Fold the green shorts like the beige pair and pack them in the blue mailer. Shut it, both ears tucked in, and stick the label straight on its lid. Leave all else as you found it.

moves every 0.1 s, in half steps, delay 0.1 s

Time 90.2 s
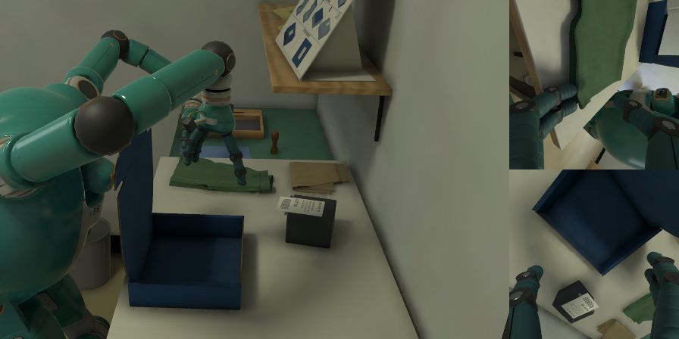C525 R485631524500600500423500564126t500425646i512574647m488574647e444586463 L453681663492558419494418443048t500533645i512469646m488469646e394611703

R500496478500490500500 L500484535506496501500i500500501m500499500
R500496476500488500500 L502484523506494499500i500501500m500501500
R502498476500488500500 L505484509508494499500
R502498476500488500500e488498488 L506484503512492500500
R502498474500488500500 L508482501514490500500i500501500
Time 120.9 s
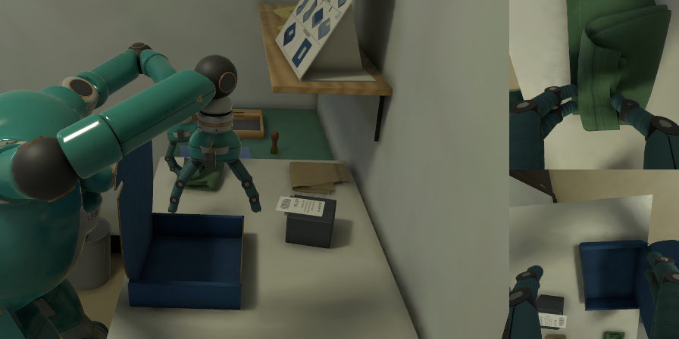C525 R487626476500600500400500501126t500425646i512574647m488574647e428592438 L459681627513599500599487495042t500530646i512471647m488471646e416618692

hold
hold
L497502501500500504500
L494502501499500509500
L493502500501502510500
L491502499501502510500
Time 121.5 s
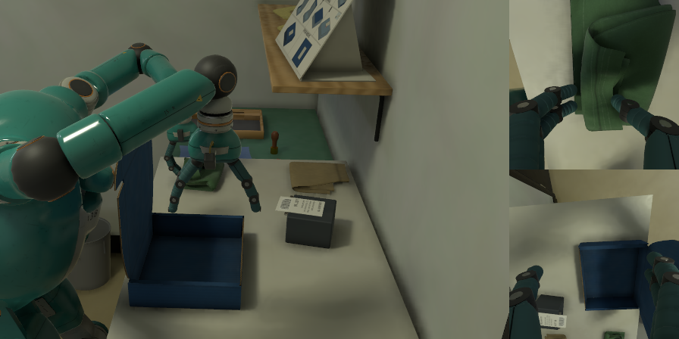C525 R487626476500600500400500501126t500425646i512574647m488574647e428592438 L458681627510600500599490495042t500530646i512471647m488471646e416618691

L491502499500500512500
L488500500500500512500
L487500502500500512500
L486502500500500512500
L484502499499500513500
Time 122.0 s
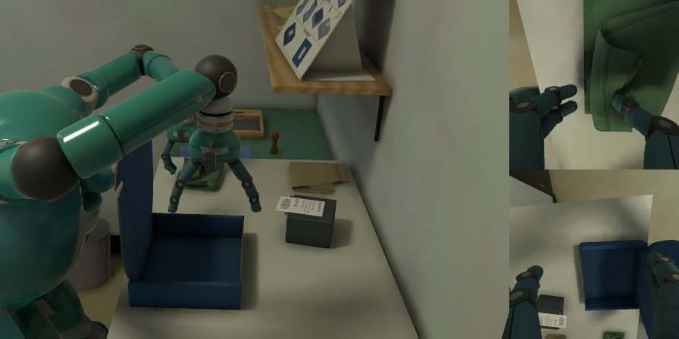C525 R487626476500600500400500501126t500425646i512574647m488574647e428592438 L454681627498600500600502494042t500530646i512471647m488471646e419619691

L483500501499500513500
L477500502500500514500
L473500502499500516500
L470498503498500518500
L467496503500500519500
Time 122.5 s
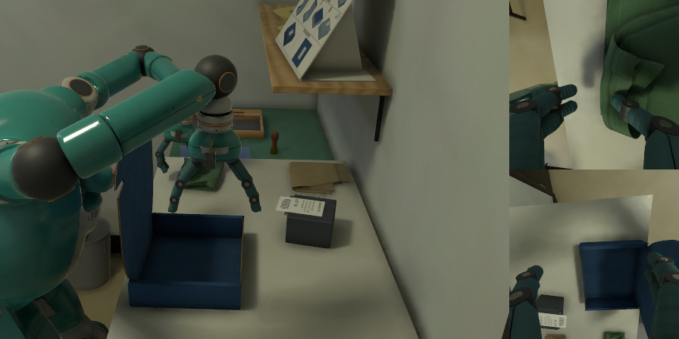C525 R487626476500600500400500501126t500425646i512574647m488574647e428592438 L449681627485599500599514494042t500530646i512471647m488471646e419620691

L467494503499500516500
L470494503499500513500
L476488501501500510500
L480480502500500507500
L486470500500500504500
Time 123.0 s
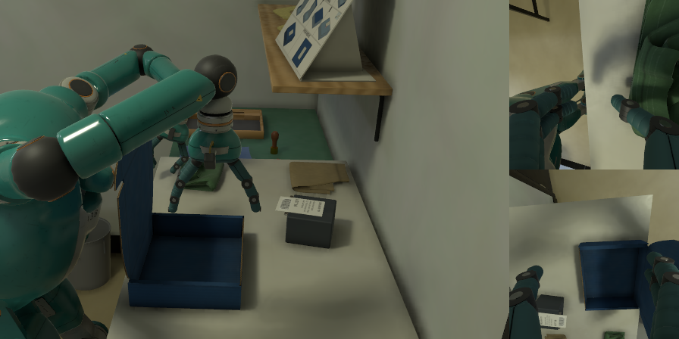C525 R487626476500600500400500501126t500425646i512574647m488574647e428592438 L439678628471596499596529494042t500530646i512471647m488471646e417618691

L490466501500502504500
L496468502
L501472503500500500500
L506476501500498496500
L513480501501500494500
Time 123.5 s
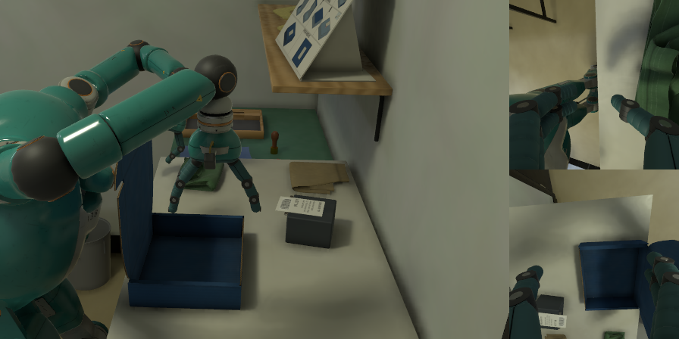C525 R487626476500600500400500501126t500425646i512574647m488574647e428592438 L438670628470595499595530494042t500530646i512471647m488471646e416615691

L517482503500500493500
L520484503499500490500
L522484502500500488500
L522486502500500488500
L525488501501500487500e498488499
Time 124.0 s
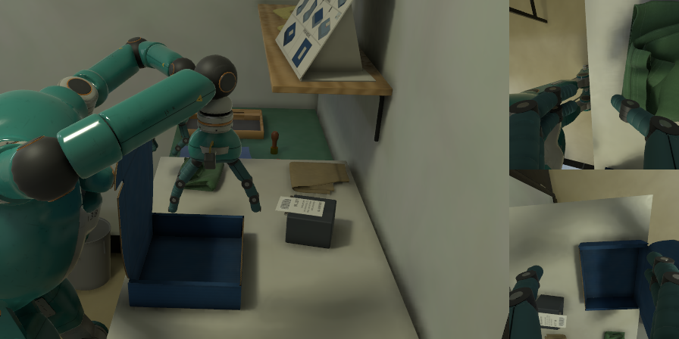C525 R487626476500600500400500501126t500425646i512574647m488574647e428592438 L443665629479598499598521494042t500530646i512471647m488471646e415613691

L527490502501500487500
L517494503
L504498500
hold
L500500500
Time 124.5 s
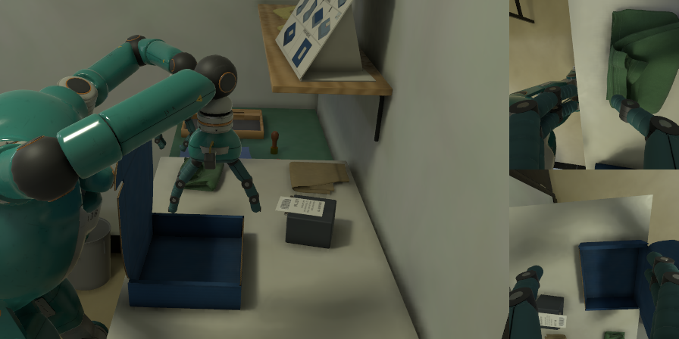C525 R487626476500600500400500501126t500425646i512574647m488574647e428592438 L448664629485599500599515494042t500530646i512471647m488471646e415612691

L501500498
L509504494
L519506488
L524510484
L525512482
L525514482
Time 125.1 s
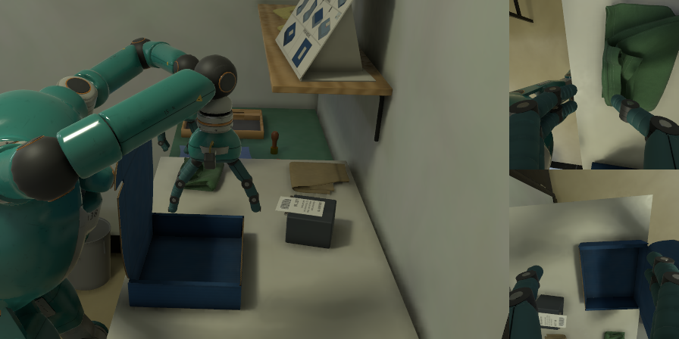C525 R487626476500600500400500501126t500425646i512574647m488574647e428592438 L452665627485599500599515494042t500530646i512471647m488471646e422615688

L524516484
L521520485
L518522485499498502500
L515524488
L510524492500500500500
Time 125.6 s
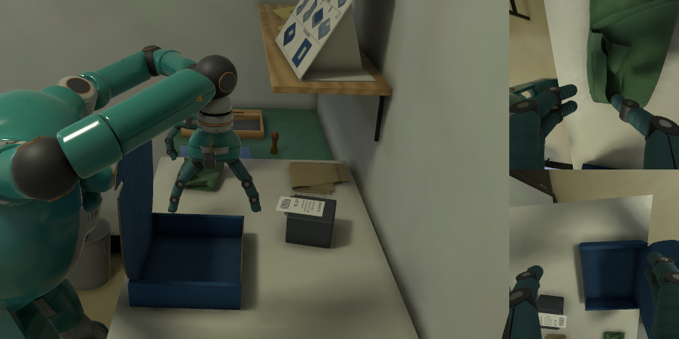C525 R487626476500600500400500501126t500425646i512574647m488574647e428592438 L458670622484599499599516495042t500530646i512471647m488471646e429620685

L504526493
L503528495500500500500
L502528497499500502500
L501526498
L501526498
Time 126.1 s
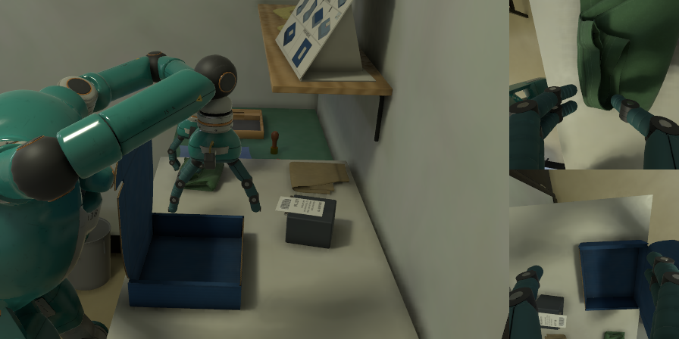C525 R487626476500600500400500501126t500425646i512574647m488574647e428592438 L459677621484599499599516494042t500530646i512471647m488471646e430623685

L498524499501500503500
L500514500
L500504500500500500500
hold
L500500500
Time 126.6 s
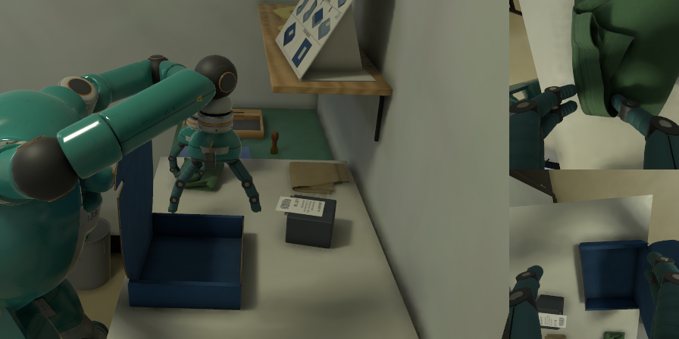C525 R487626476500600500400500501126t500425646i512574647m488574647e428592438 L459682621483598499598517494042t500530646i512471647m488471646e431625684

hold
Lt500497500i500502500m500502500
Lt500495500i500505500m500505500
Lt500495500
Lt500495500i500505500m500505500
Lt500495500i500505500m500505500
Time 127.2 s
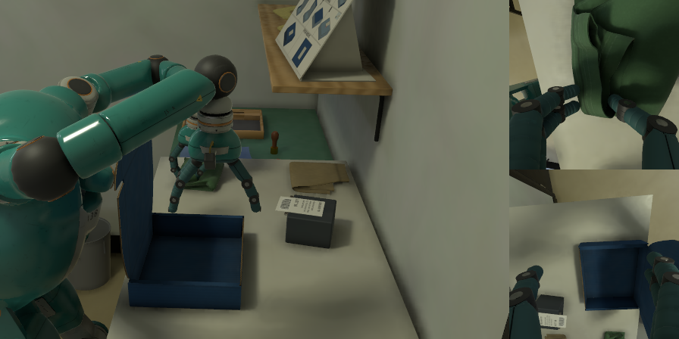C525 R487626476500600500400500501126t500425646i512574647m488574647e428592438 L459682621483598499598517494033t500525646i512475647m488475646e431625684

Lt500495500i500505500m500505500
Lt500495500i500505500m500505500
Lt500495500i500505500m500505500
Lt500495500i500505500m500505500
Lt500495500i500505500m500505500
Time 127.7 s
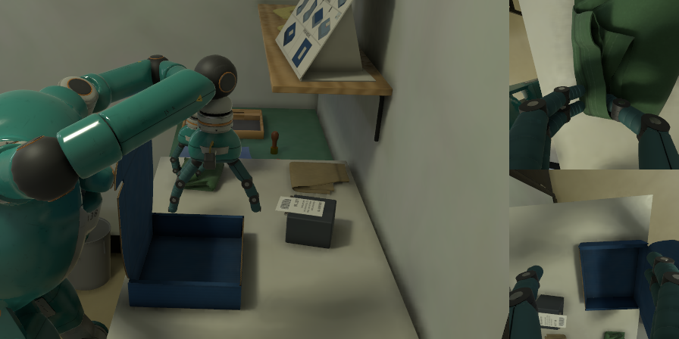C525 R487626476500600500400500501126t500425646i512574647m488574647e428592438 L459682621483598499598517494018t500518646i512482647m488482647e431625684

Lt500495500i500505500m500505500
Lt500495500i500505500m500505500
Lt500495500i500505500m500505500
Lt500495500i500505500m500505500
Lt500495500i500505500m500506500
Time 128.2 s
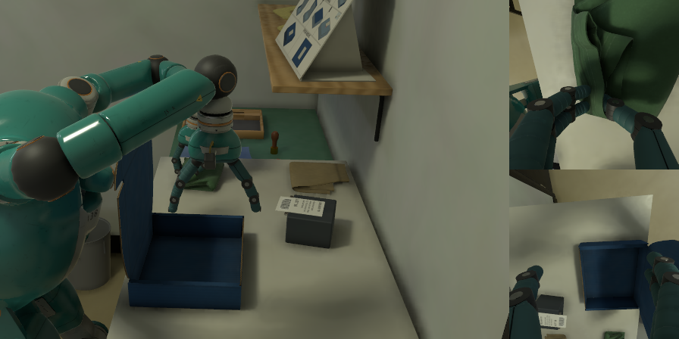C525 R487626476500600500400500501126t500425646i512574647m488574647e428592438 L459682621483598499598517494005t500511646i512489647m488488647e431625684

Lt500494500i500506500m500506500
Lt500494500i500506500m500506500
Lt500494499i500506499m500507499
Lt500497499i500508499m500508499
Lt500493497i500506498m500506498
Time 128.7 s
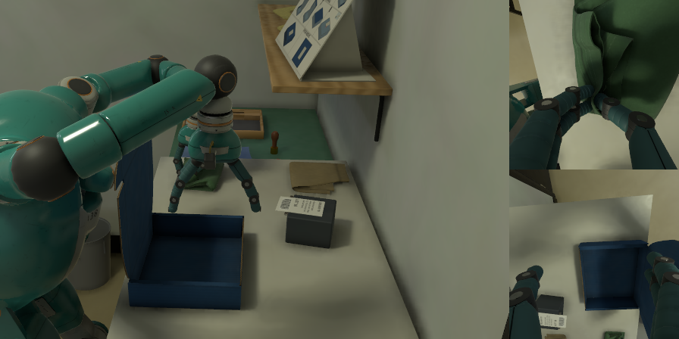C525 R487626476500600500400500501126t500425646i512574647m488574647e428592438 L459682621483598499598517494000t500509647i512493648m488493649e431625684

Lt500483492i500513494m500513494
Lt500473485i500520489m500520489
Lt500470481i500523487m500523487
Lt500471482
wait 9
L496496500501500498500
L491490499500500496500
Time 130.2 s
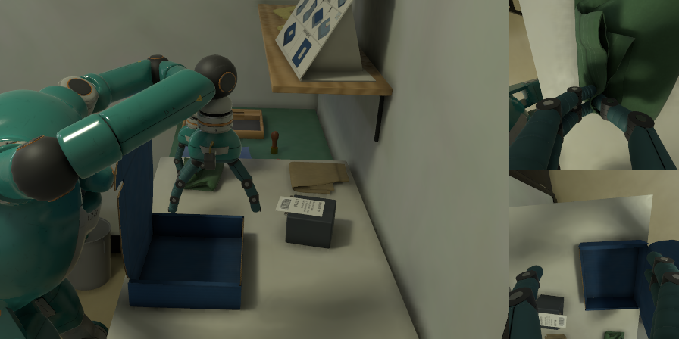C525 R487626476500600500400500501126t500425646i512574647m488574647e428592438 L459682621483598499598517494000t500506646i512495647m488495647e430625684

L488488500
L486490500499500497500
L484492499
L484494499501500498500
L483496501
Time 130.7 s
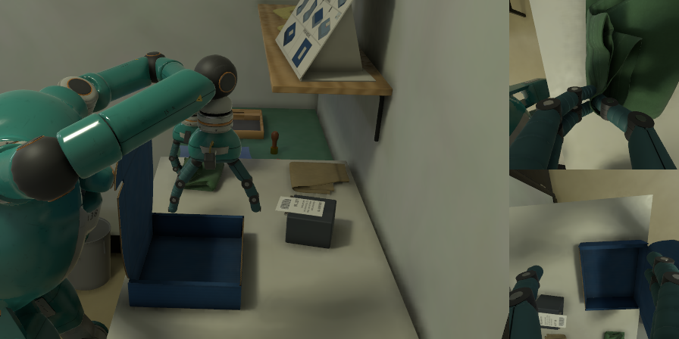C525 R487626476500600500400500501126t500425646i512574647m488574647e428592438 L455679620486599499599514494000t500506646i512495647m488495647e428623686

L481500500
L477502500
L476504501
L478506501
L481506500
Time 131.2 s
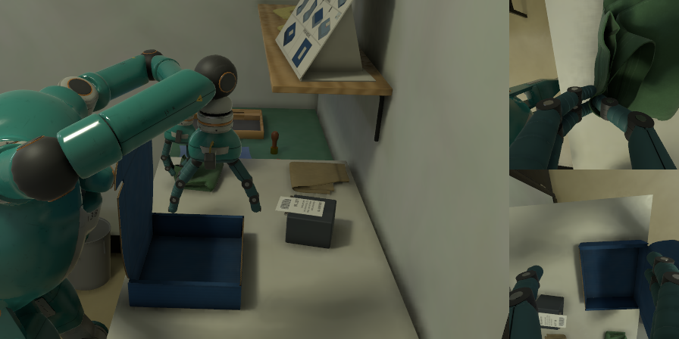C525 R487626476500600500400500501126t500425646i512574647m488574647e428592438 L449679621486599500599514494000t500506646i512495647m488495647e425622688

L485508502
L486510503499500502500
L487512502500500504500
L488512500
L491514499501500503500
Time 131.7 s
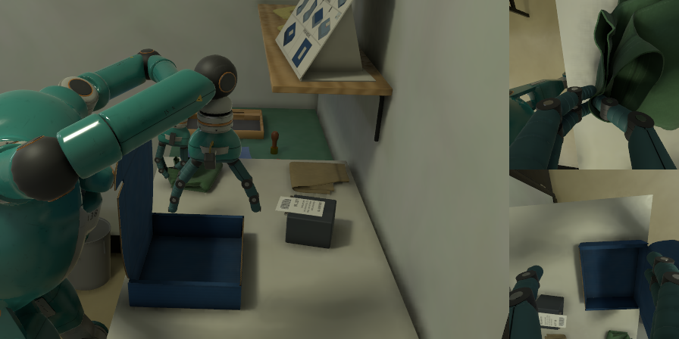C525 R487626476500600500400500501126t500425646i512574647m488574647e428592438 L445682621484599500599516494000t500506646i512495647m488495647e423622689

L494514501501500503500
L496508502
L497502501
hold
hold
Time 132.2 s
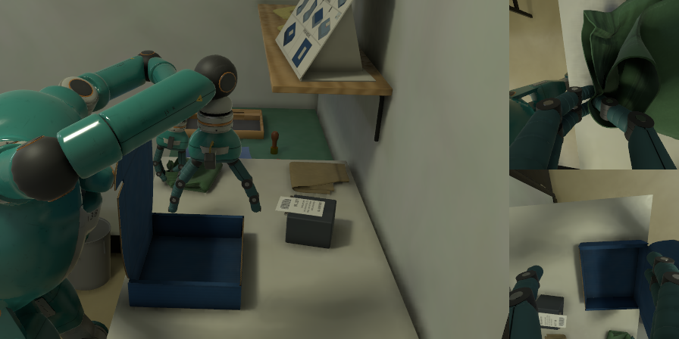C525 R487626476500600500400500501126t500425646i512574647m488574647e428592438 L444684621483599500598517494000t500506646i512495647m488495647e423623689

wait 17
L498500499499500502500t500475485i500519490m500519490
L497500501t500489493i500507495m500507495
L497500501499500502500t500506498i500494498m500494498
L496500500t500512499i500489499m500489499
L496498500501500503500t500513500i500488500m500488500e503494499
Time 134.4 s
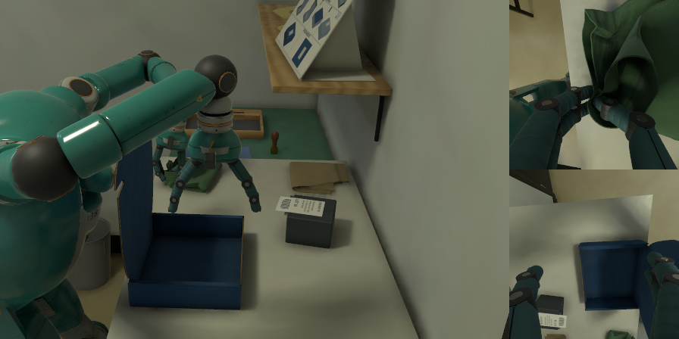C525 R487626476500600500400500501126t500425646i512574647m488574647e428592438 L443684621482598499598518494000t500507645i512493646m488493646e423623689

L496496500500500504500t500512501e501490498
L496492500500500504500t500508501i500497501m500497501e500496500
L494486501500500504500e498494499
L488486500499500509500m500501500
L488476500499500509500t500498500
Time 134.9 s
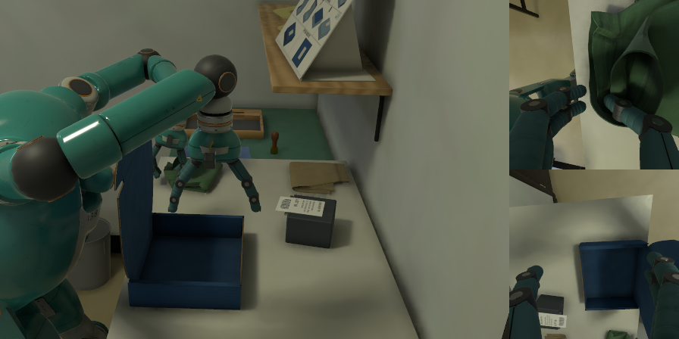C525 R487626476500600500400500501126t500425646i512574647m488574647e428592438 L441682621478597499597522494022t500522646i512483647m488483647e423621689

L492474502500500507500t500496500
L498470503
L502464501
L503460502
L504462505
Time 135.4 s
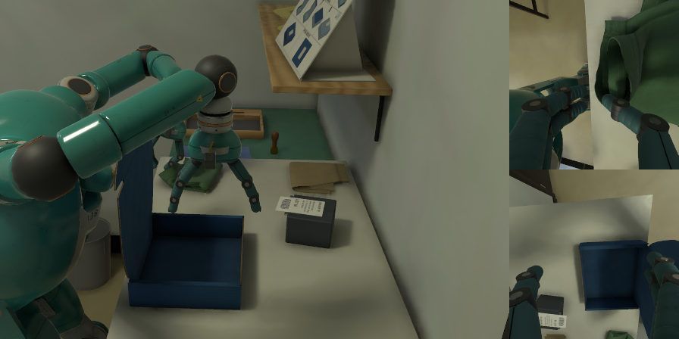C525 R487626476500600500400500501126t500425646i512574647m488574647e428592438 L440673622474597499596526494018t500518646i512483647m488483646e422618689

L504468505
L511472505499500497500
L518476509500500496500
L523480509501500494500
L527482510500500493500
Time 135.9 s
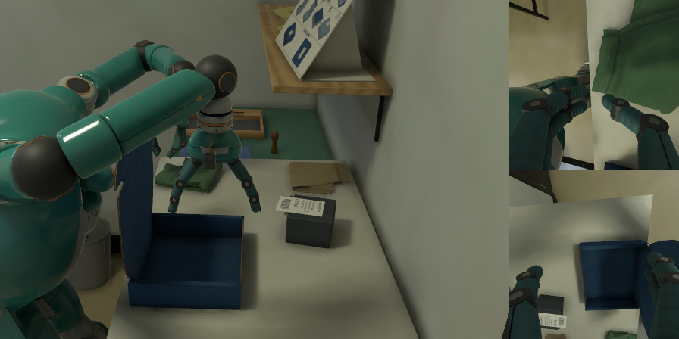C525 R487626476500600500400500501126t500425646i512574647m488574647e428592438 L443665623476597499597524494018t500518646i512483647m488483646e421615689

L529484511500500493500
L529488513501500491500
L529492511501500491500
L527494510501500491500
L517496506
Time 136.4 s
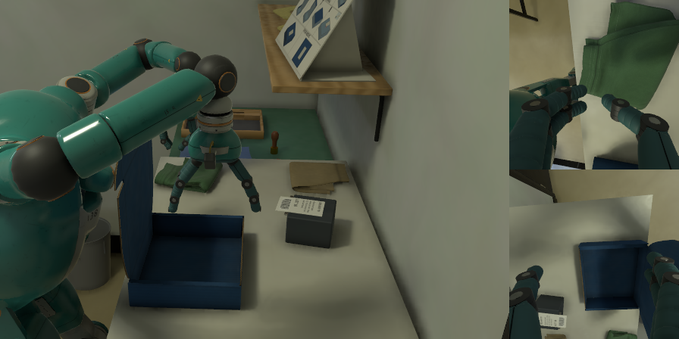C525 R487626476500600500400500501126t500425646i512574647m488574647e428592438 L452662626484599499599516494018t500518646i512483647m488483646e421614689

hold
hold
hold
L516502505500502500500t500508500i500492500m500491500
L532504508501504503500t500510500i500490500m500489500
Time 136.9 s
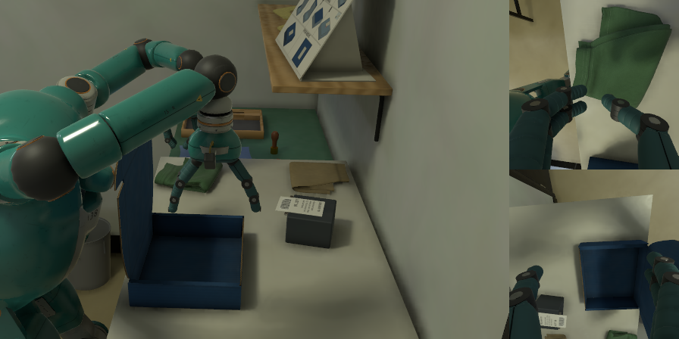C525 R487626476500600500400500501126t500425646i512574647m488574647e428592438 L454661627486599500599514494020t500519646i512482647m488482646e422614688

L539506510501504503500
L540510511501506503500m500495500
L542514512502506504500
L543518510502506504500
L544522508501506503500
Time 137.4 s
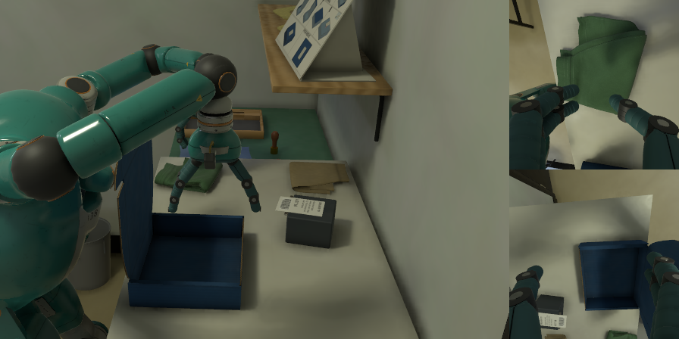C525 R487626476500600500400500501126t500425646i512574647m488574647e428592438 L465664630482598501598518489038t500528646i512473647m488473647e427617686

L540524508502506504500
L535526508502504504500
L532528506501504503500
L527532502501504503500e516510489
L522534502501504503500
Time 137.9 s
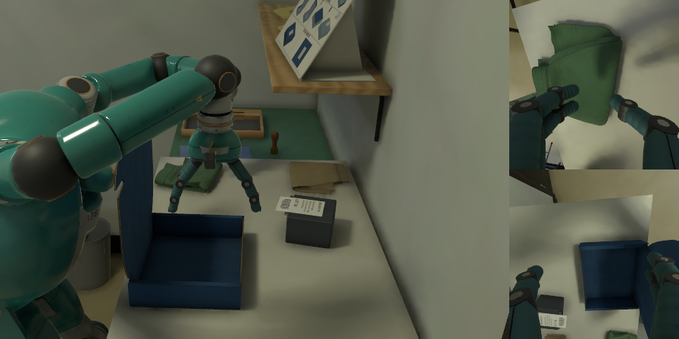C525 R487626476500600500400500501126t500425646i512574647m488574647e428592438 L475672632478597503596522485038t500528646i512473647m488473647e435623681

L516534501501504503500
L513532501
L507518500
hold
L500500500
